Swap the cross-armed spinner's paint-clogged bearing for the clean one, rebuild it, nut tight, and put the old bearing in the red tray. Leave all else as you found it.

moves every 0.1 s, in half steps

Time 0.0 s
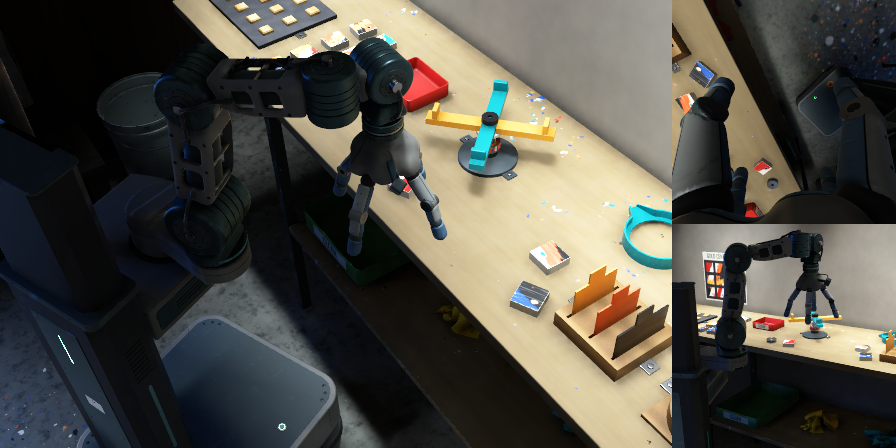C546 R504734484500600500418500557160t500407658i593500658m500593658r407500658e438677494

Rt500501500i499500500m500499500r501500500
Rt500512500i488500500m500488500r512500500
hold
Rt500511499i489500499m500489499r511500499
Rt500510499i490500499m500490499r510500499
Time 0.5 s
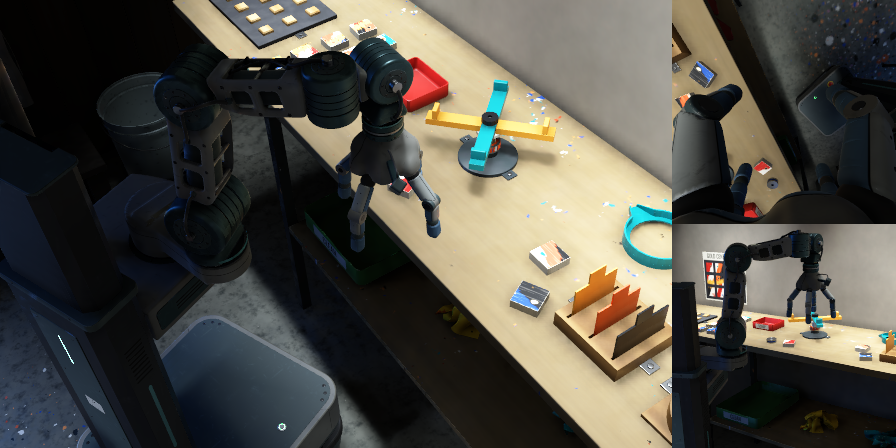C546 R504734484500600500418500557144t500419658i582500658m500582658r418500658e438677494

Rt500511500i489500500m500489500r511500500
Rt500513500i488500500m500488500r512500500
Rt500513500i488500500m500488500r512500500
Rt500512500i488500500m500488500r512500500
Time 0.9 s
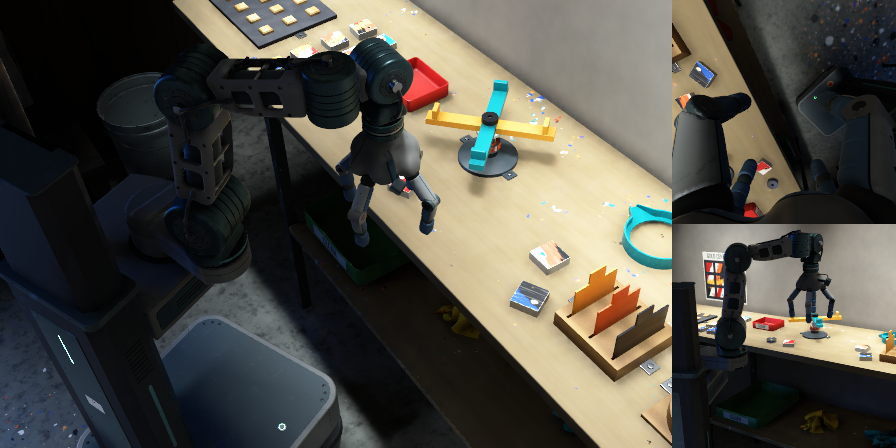C546 R504734484500600500418500557116t500434657i569500658m500569658r431500658e438677494

R500498500t500512500i488500500m500488500r512500500
R500490500t500512500i488500500m500488500r512500500e500490500
R500476500t500512500i488500500m500488500r512500500e500474498
R500458500t500512500i488500500m500488500r512500500e500462504
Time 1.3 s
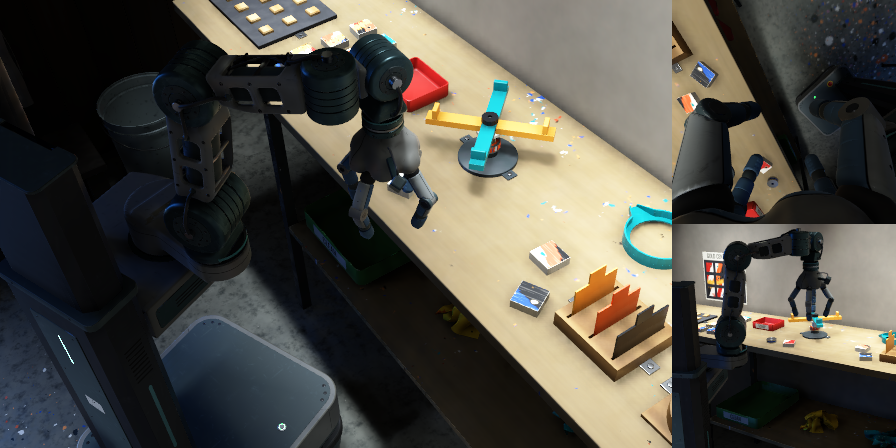C546 R504732484500600500418500557092t500446657i557500658m500557658r443500658e438675494

R500446500t500512500i488500500m500488500r512500500e496454512
R500442502t500511500i488500500m500488500r512500500e493452516
R500446500t500505500i489500500m500489500r511500500e496454510
R500452500t500503500i494500500m500494500r506500500e502456500
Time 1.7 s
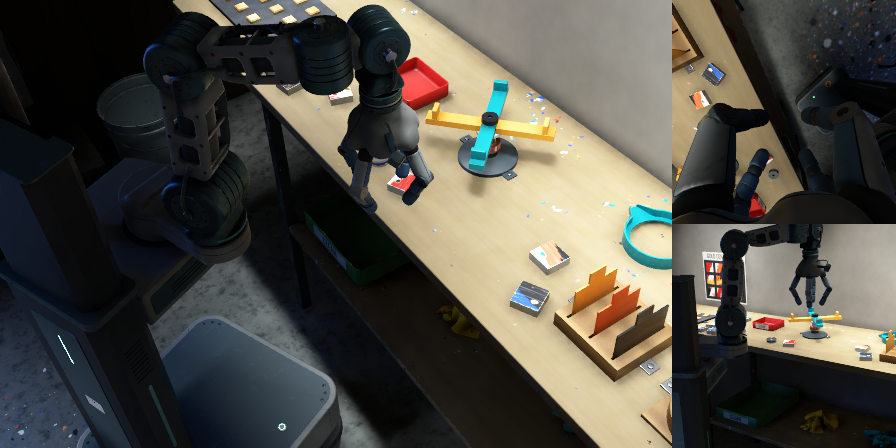C546 R504721484500600499418501557064t500461657i543500658m500543658r457500658e437665497

R500462500t500502499i497500499m500497499r503500499e509458482
R500478500t500501500i498500500m500498500r502500500e509474480
Rt500505499i492500498m500492498r508500498
Rt500509497i484500495m500484495r516500495
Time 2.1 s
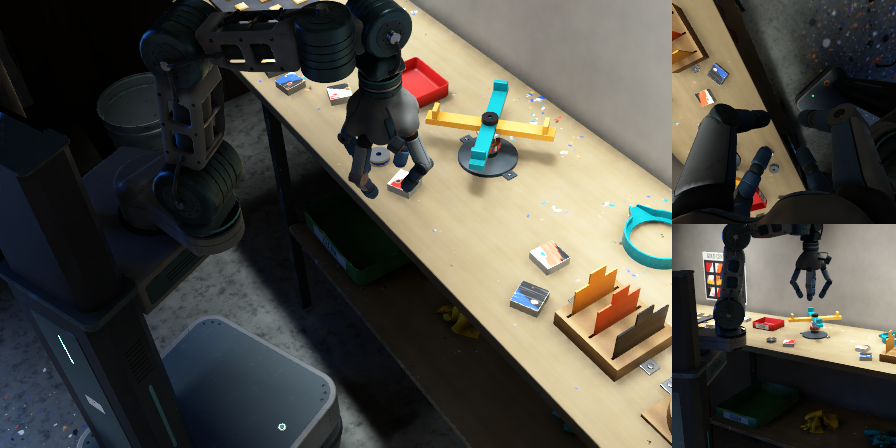C546 R504715484500600500418500557055t500463657i537500657m500537657r463500657e438659494

Rt500499500i501500500m500501500r499500500
Rt500496501
Ri509500503m500509503r491500503
B502500495
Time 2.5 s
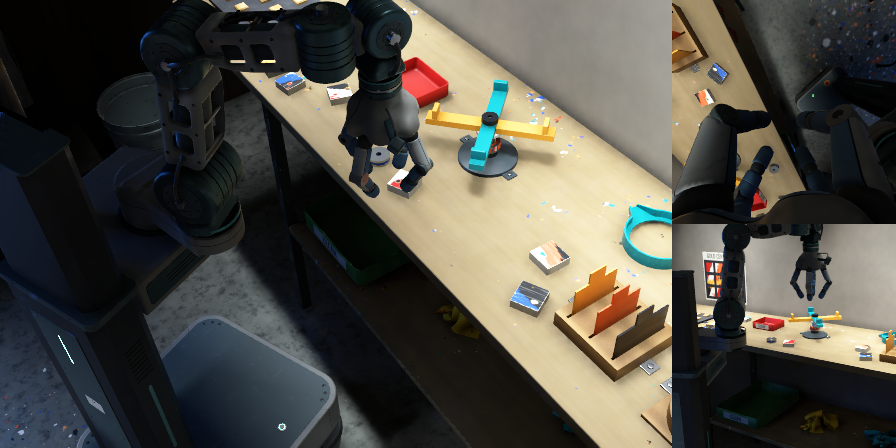C546 R504715484500600500418500557054t500463657i536500657m500536657r464500657e438659494

B506500484
B512500470
B517499456
R500500500 B521499445
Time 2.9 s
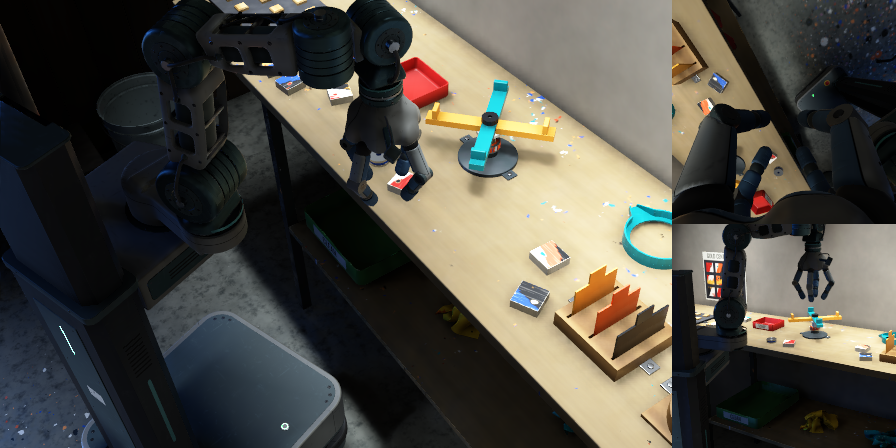C546 R504715479500600500423500564056t500463657i538500658m500538658r462500658e439659494

B525499437
B527498432
B528498428
R500500498 B529498429
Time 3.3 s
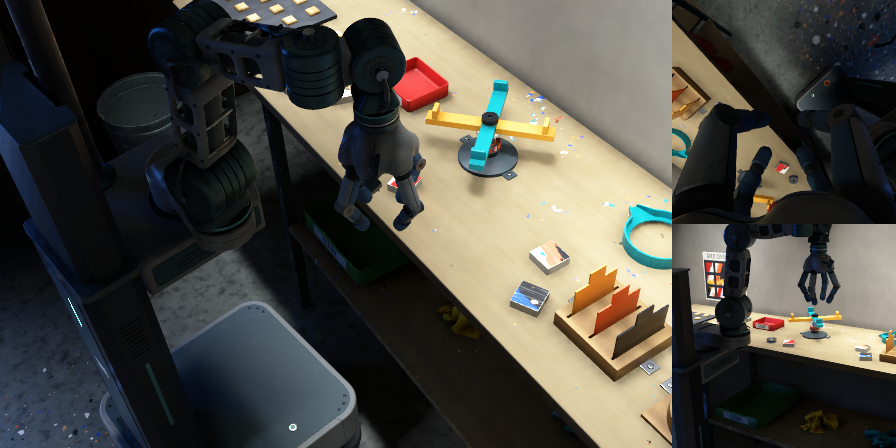C546 R502715465500600500438500578056t500463657i538500658m500538658r462500658e442659493

B528498432
B526498436
B522499444
B518499455
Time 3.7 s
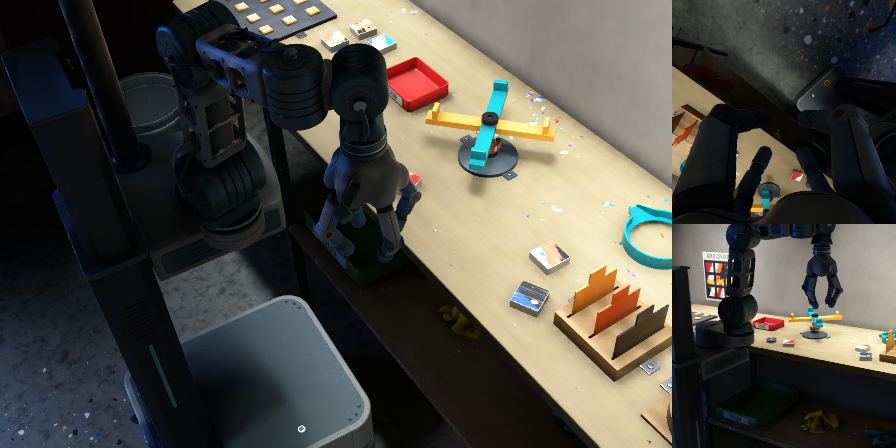C546 R497715452500600500455500589056t500463657i538500658m500538658r462500658e444659492

B514499466
B509499479
R501500502
hold
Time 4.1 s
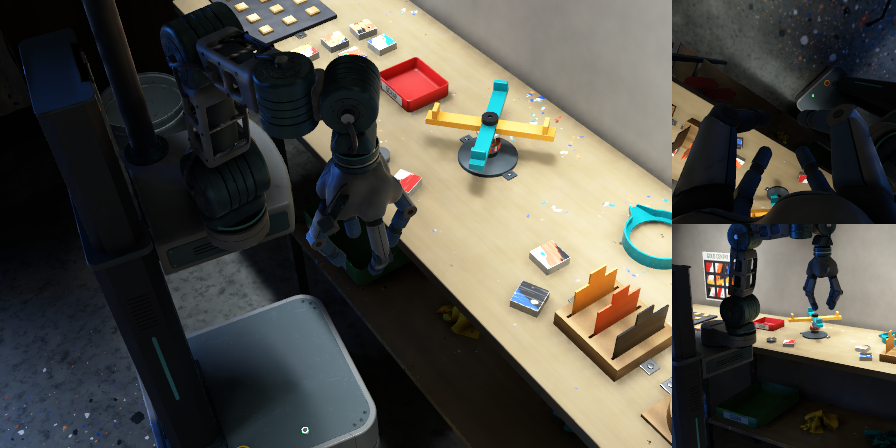C546 R496715448500600500461500592056t500463657i538500658m500538658r462500658e445659492

hold
hold
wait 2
B500500500
R504500502500502500500
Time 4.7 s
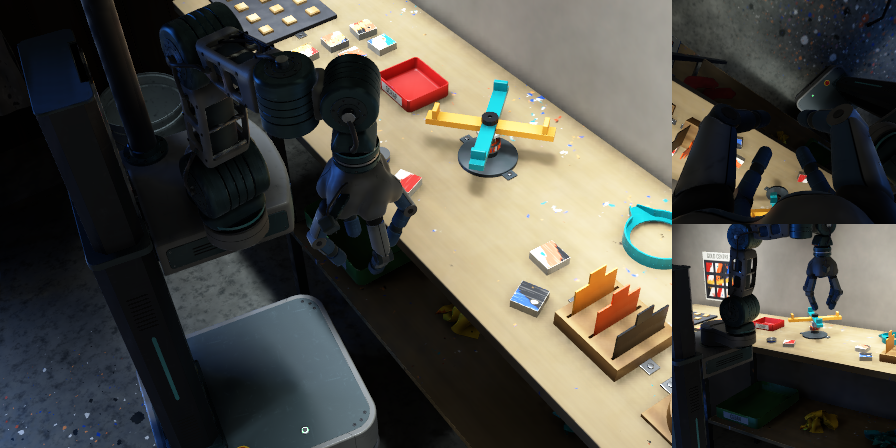C546 R496715448500600500461500592056t500463657i538500658m500538658r462500658e445659492

R513502506500506500500
R526504513502514499500
R540506521502520499500
R551508528502528499500e523502496
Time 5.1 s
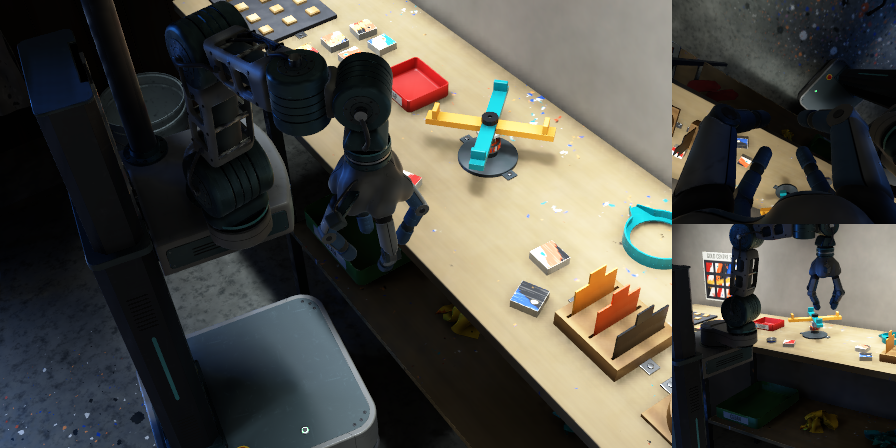C546 R501716451500600501470499595056t500463657i538500658m500538658r462500658e448659492

R563510538503534501500e527504491
R572514544503540501500e535504496
R581516557503544501500e541506504
R587518570503548501500e546506508
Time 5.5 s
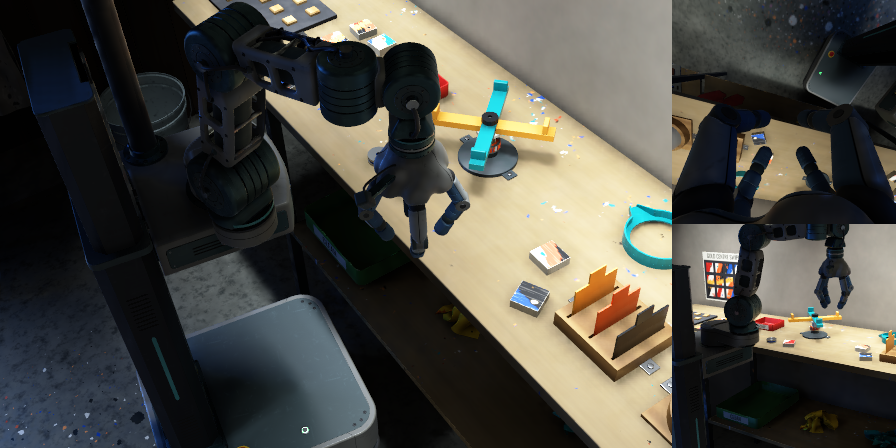C546 R516719460500600503498497600056t500463657i538500658m500538658r462500658e455660491

R588520581503554501500e550506511
R590522592503560501500e555508515
R591524602503562501500e557508523
R586526614502564503500e559508531
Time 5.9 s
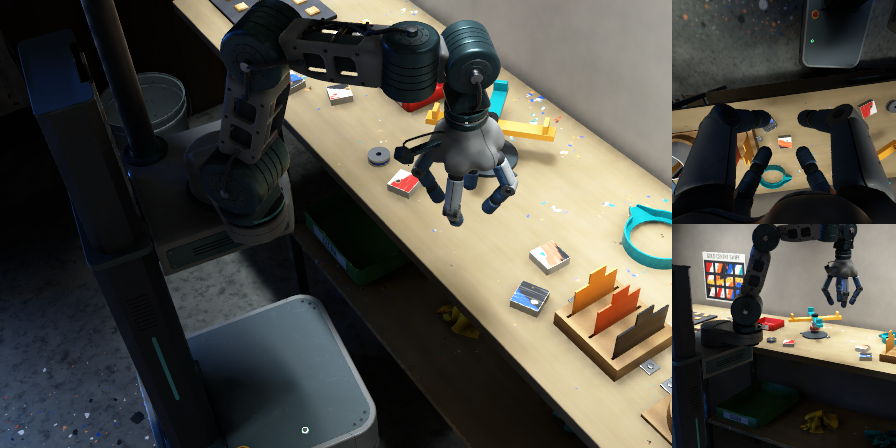C546 R535724480500600505540496592056t500463657i538500658m500538658r462500658e467662495

R579528625502566503500e559510535
R571528632502566503500e558510541
R562530635500566504500e555512547
R553530640498566504500e551514552
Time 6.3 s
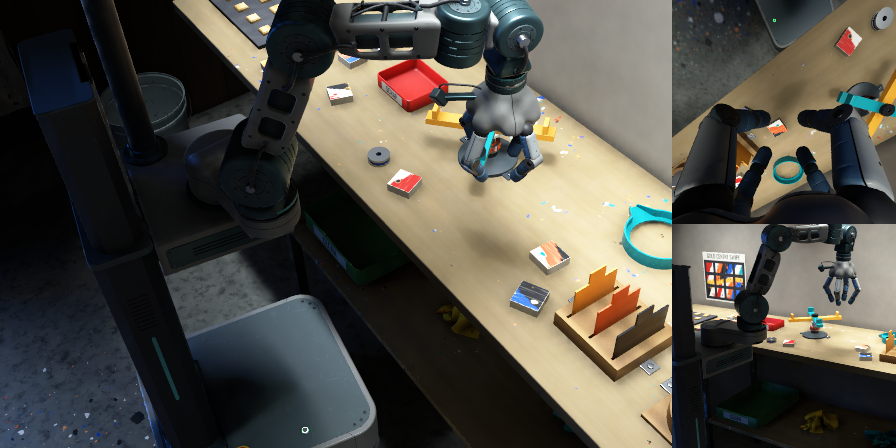C546 R550730507499600505578498562056t500463657i538500658m500538658r462500658e480664504

R541532640498564504500e544512556
R529530638498562501500e538510559
R520530634498560501500e531512558
R510528626497556499500e527512558
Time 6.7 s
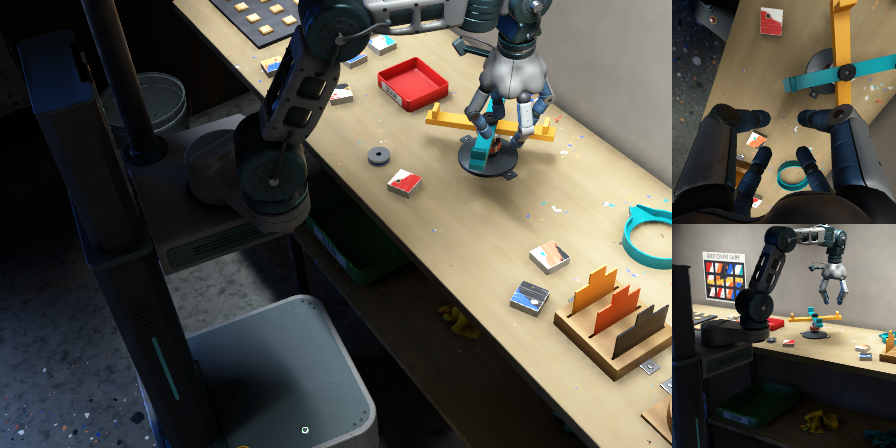C546 R557736537498600503598501521056t500463657i538500658m500538658r462500658e489667516

R502526616497550499500e520512555
R496522606497546499500e518512552
R493520592497540499500e514510548
R491518577497534499500e510508541
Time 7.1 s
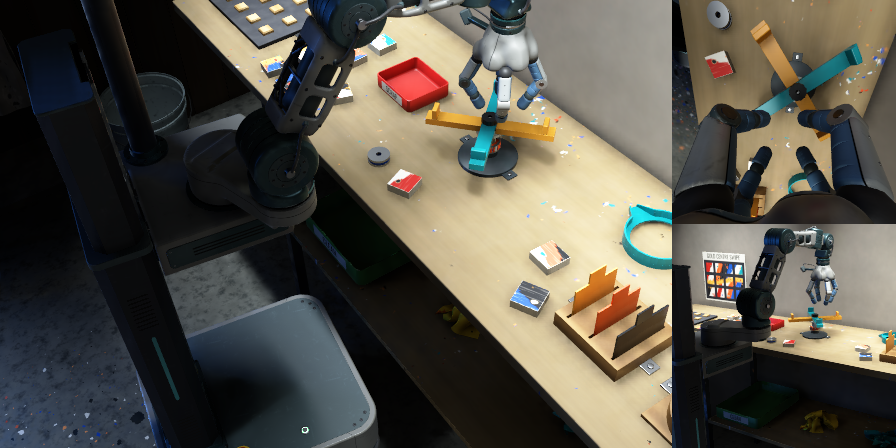C546 R557742560499600501599501486056t500463657i538500658m500538658r462500658e493669528

R490516563499528498500
R491510549499522498500
R493508532500514500500
R497504515
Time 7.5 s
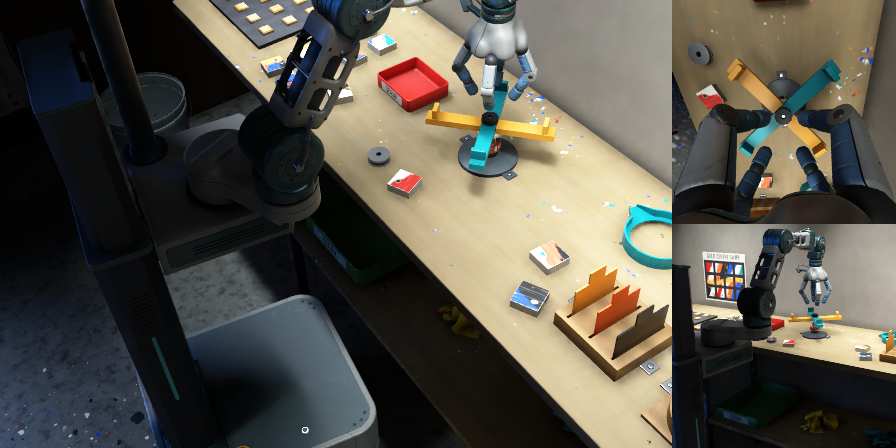C546 R555744571500600500595500470056t500463657i538500658m500538658r462500658e494670534

R499502503500502500500
hold
hold
R500498500
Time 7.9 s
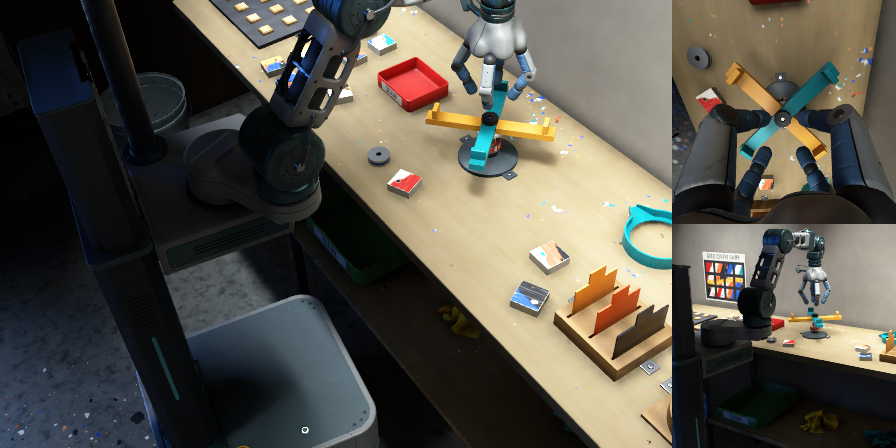C546 R555744571500600500595500469056t500463657i538500658m500538658r462500658e494670534

R500500500502504499500t500504500i495500500m500495500r505500500
R500502500502518499500
R499506498500540500500t500504500i495500500m500495500r505500500
R499512498500570500500t500504499i492500498m500492498r508500498
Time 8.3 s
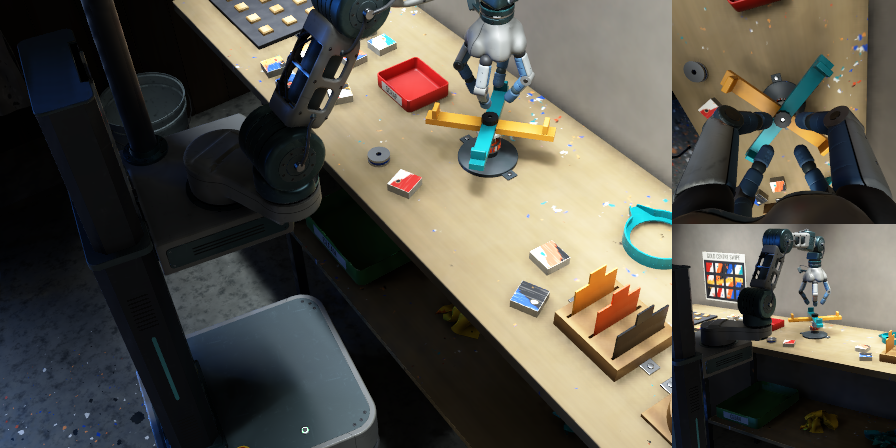C546 R555745571500600500589500455048t500466657i533500658m500533658r467500658e494670534

R498520501500594500500t500501500i499500500m500499500r501500500
R500526500500606500500e500504500
R499530498500610500500t500500501e502508499
R499534498500612500500e502508499
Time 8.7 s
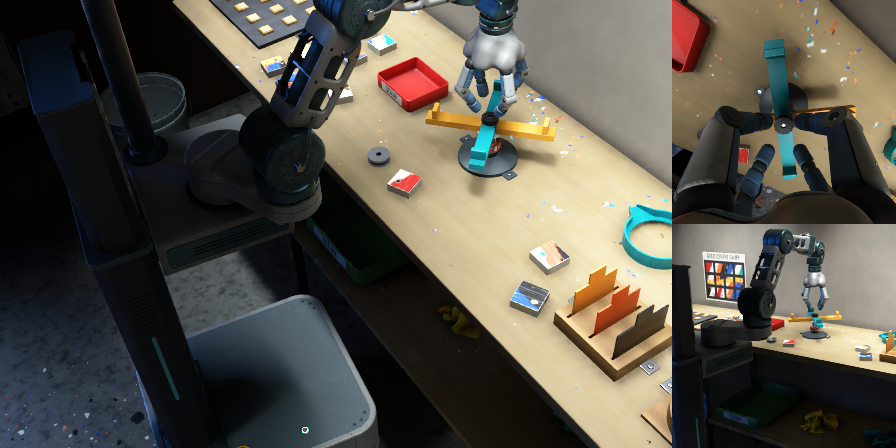C546 R555751571500600500526500403045t500468657i532500657m500532657r468500657e494671534

R497538499502606499500
R499538498502584499500
R499530498500558500500
R500524500500530500500
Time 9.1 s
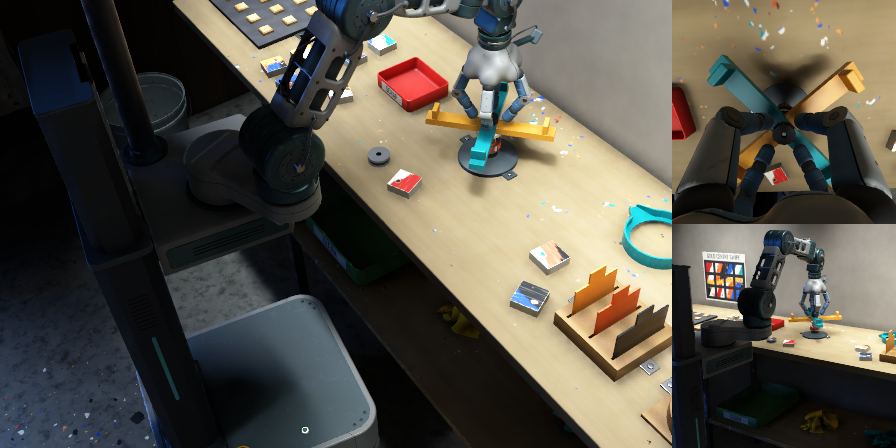C546 R555758571500600500471500404045t500468658i532500657m500532657r468500657e495671535

R501520502500510500500
R500514500500502500500
hold
R500508500
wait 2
R500502500t500509500i492500500m500492500r508500500
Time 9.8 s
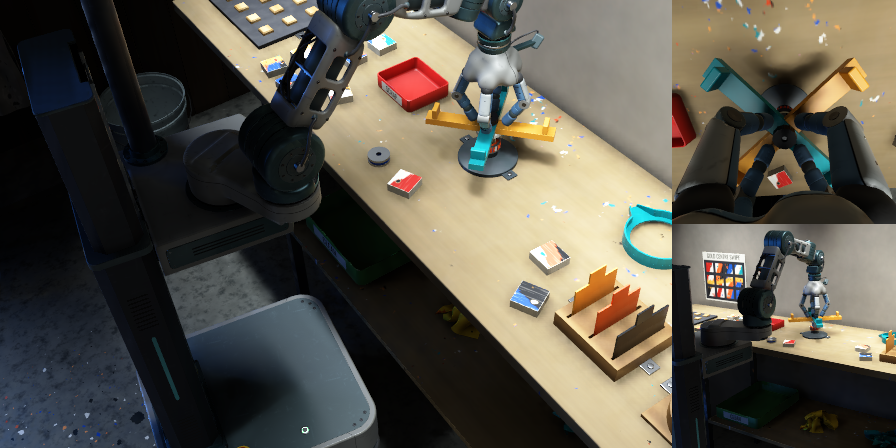C546 R555760571500600500469500405045t500468658i532500657m500532657r468500657e496672535

R501496497500498500500t500512500i488500500m500488500r512500500
R501494497500496500500t500513500i488500500m500488500r512500500
R500494500500492500500t500508500i488500500m500488500r512500500
R500498500500482500500t500507496i492500495m500491495r509500495
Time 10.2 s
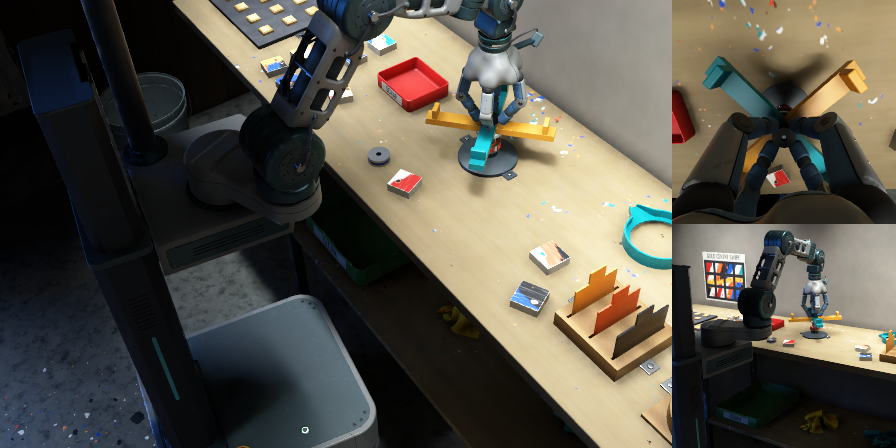C546 R555759571500600500473500404028t500477659i523500659m500524660r476500660e496672535

R500498500500472500500t500518488i474500483m500473483r527500483
R500500500500452500500t500529480i460500469m500459468r541500468
R500498500500432500500t500531479i458500467m500457466r543500466
R499494498500408500500t500529481i460500469m500458468
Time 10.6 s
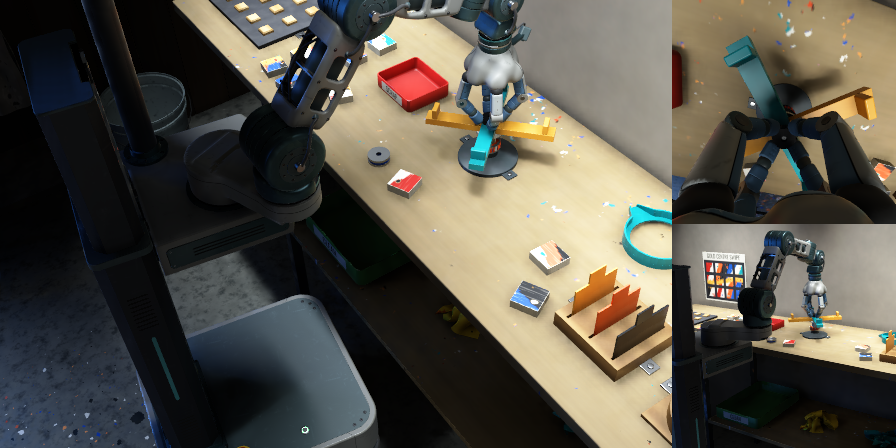C546 R555760571500600500513500401023t500479656i521500656m500521657r478500657e496672535

R500494500500390500500r541500469e497506495
R500494500500382500500
R500494500502382499500i460500470
R500494500502382499500
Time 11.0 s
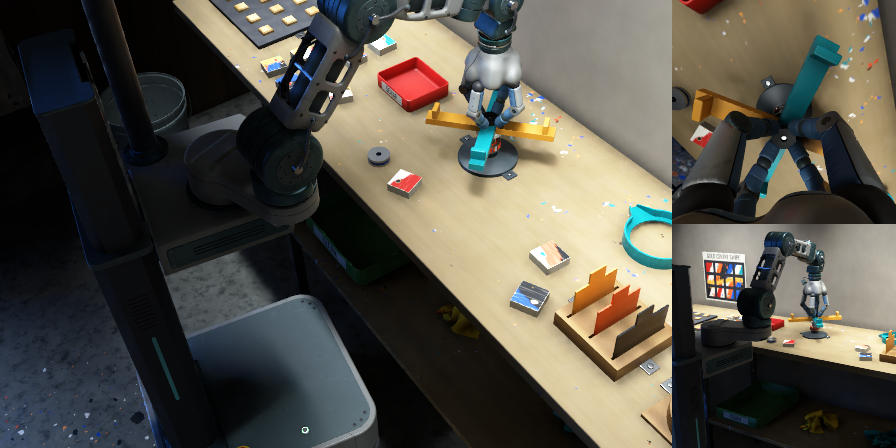C546 R555760571500600500583500444023t500479656i521500656m500522657r478500657e496673535

R502494499499382498500
R502494499499382498500
R502494499500382500500e500506496
R502494499500382500500
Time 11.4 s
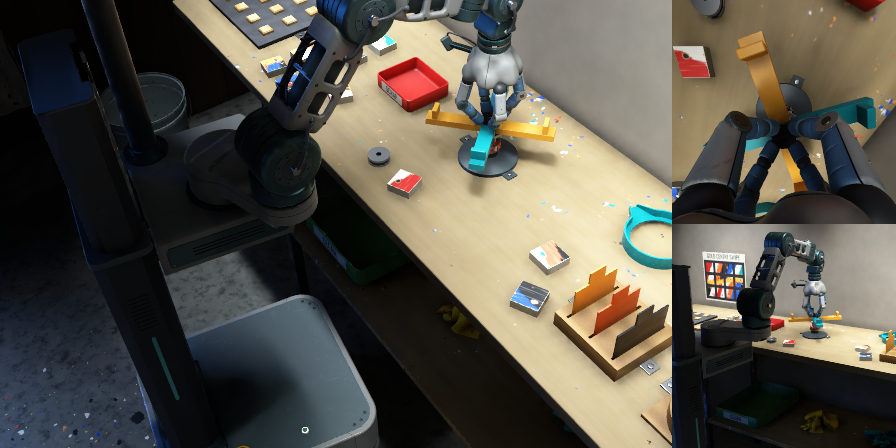C546 R555760571500600500596500528023t500479656i521500656m500521657r478500657e496673534

R502494499500382500500
R502494499500382500500
R502494499499382498500
R501494502499384498500e497506499
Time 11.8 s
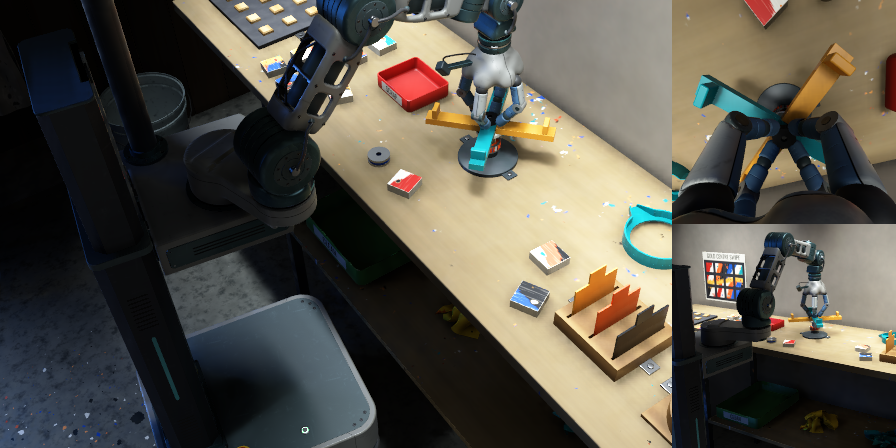C546 R555760571500600500541500591023t500479656i521500656m500522657r478500657e496673534

R501494502499384498500
R501494502500382500500
R501494502500382500500
R501494502499382498500
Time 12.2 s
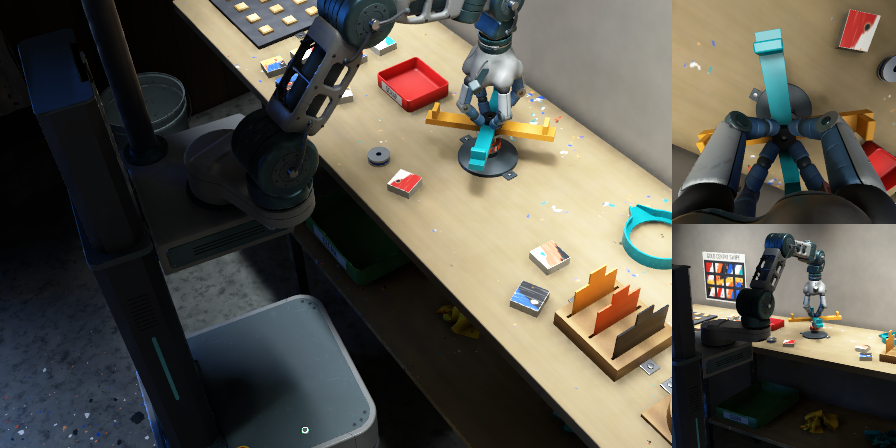C546 R555760570500600500467500595023t500479656i521500656m500522657r478500657e496674534

R500494500499382498500e494506497
R500494500499382498500
R500494500500382500500
R500494500500382500500
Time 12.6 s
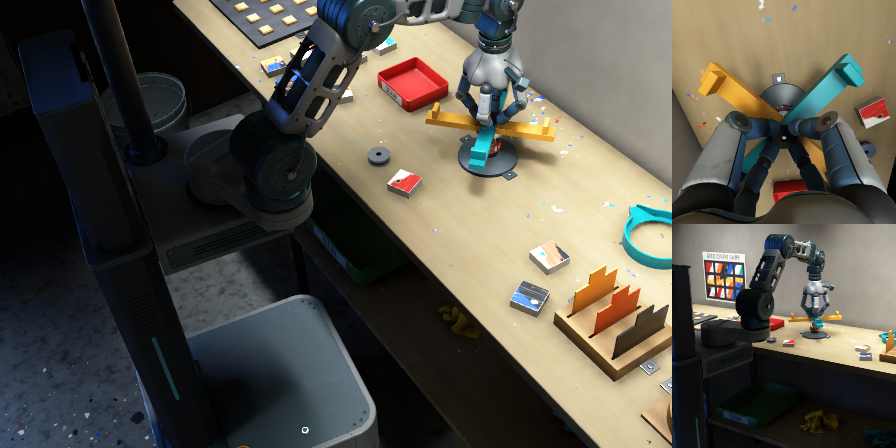C546 R555760570500600500403500526023t500479656i521500656m500522657r478500657e496675534

R500494500500386500500
R500494500501406497500t500528483r542499468
R500494500501432497500
R500494500500464500500
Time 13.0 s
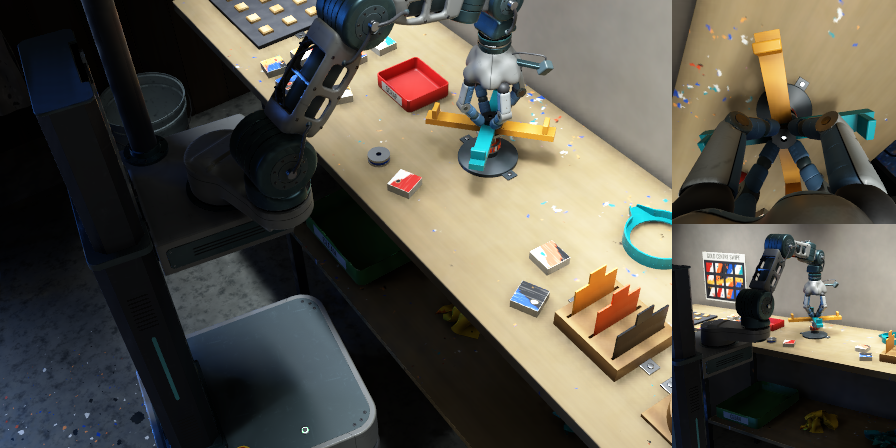C546 R555759571500600500406500465023t500479656i521500656m500522657r478500657e495675533

R500494500500488500500
hold
hold
R500494500500502500500t500515493i478500488m500476487r524500487
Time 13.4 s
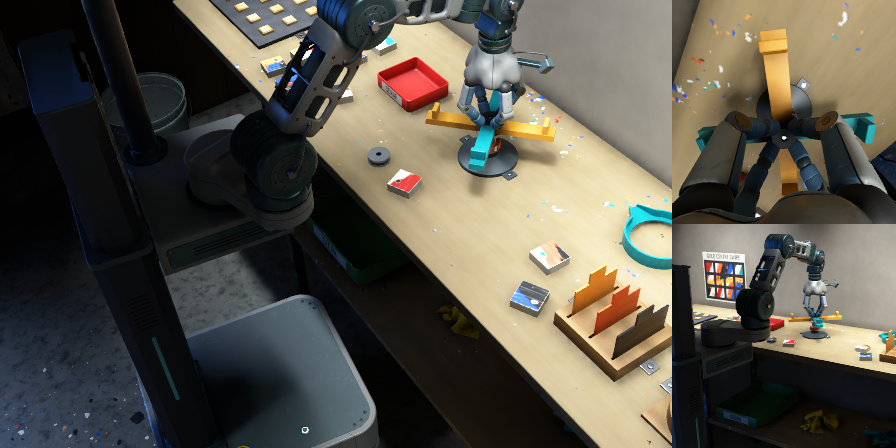C546 R555759571500600500407500464023t500479656i521500656m500522657r478500657e496675534

R500494500500506500500t500501500i499500500m500501500r501500500
R500494500500512500500t500498500i502500500m500502500r498500500
R500496500500522500500t500496500i504500500m500504500r496500500
R498498501500544500500t500496499i504500499m500503499r497500499e496504498
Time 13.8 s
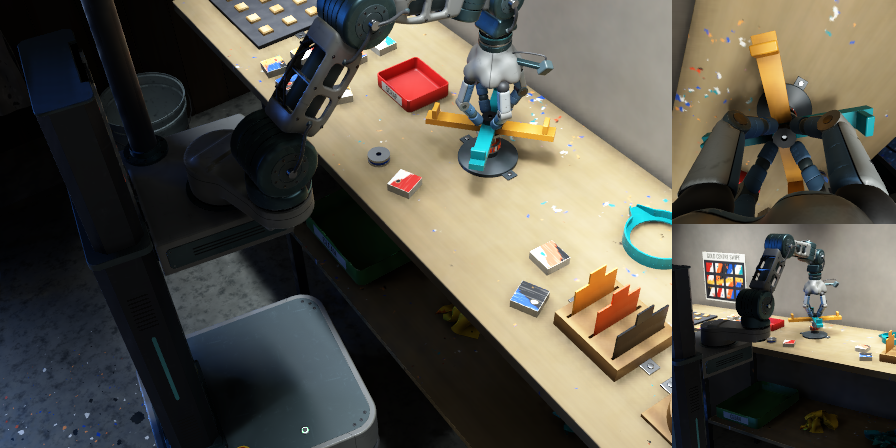C546 R555759571500600500403500476031t500476657i525500657m500526658r474500657e496675534

R498500501500568500500
R499500498500592500500
R500502500500610500500t500499500i501500500m500501500r498500500
R500500500500618500500t500498501i502500501m500502501
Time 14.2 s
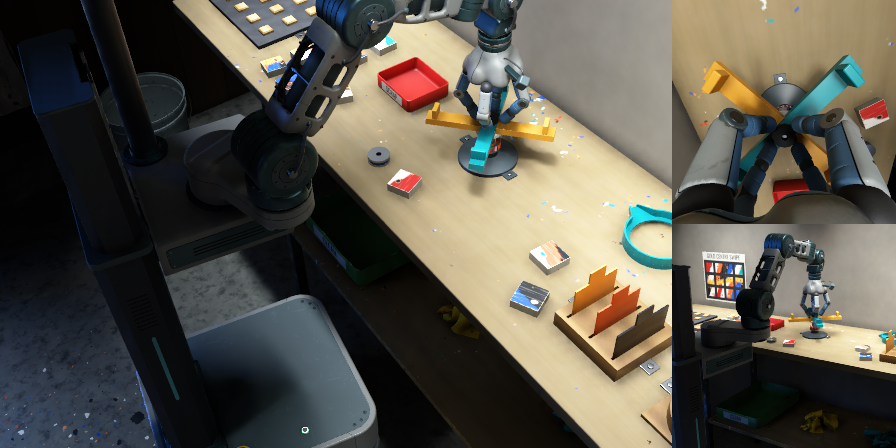C546 R555759571501600500411501545035t500473656i527500656m500527657r473500657e495675534

R498500501501620502500t500498501i502500501e502502499
R498500501501620502500t500498501i502500501r498500501
R499500498500620500500
R500500500500620500500m500501500r499500500
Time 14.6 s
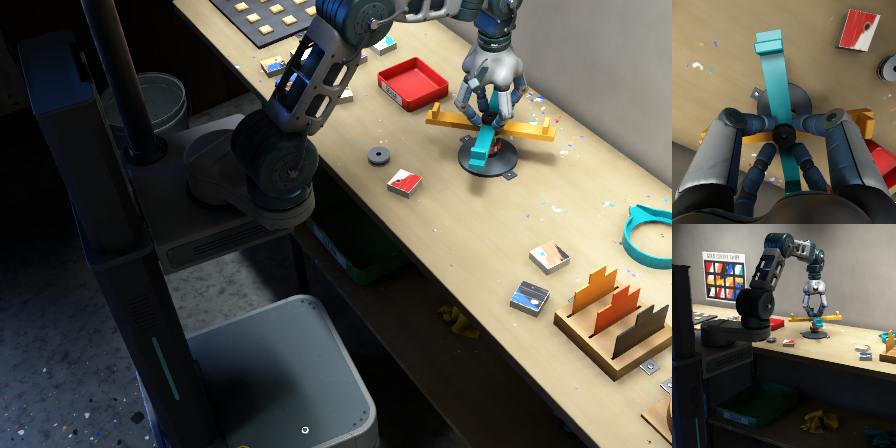C546 R555759571501600500478500598039t500471657i529500657m500529658r471500658e495674534

R500500500501620502500i501500500
R500500500501620502500e502502499
R500500500500620500500
R500500500500620500500
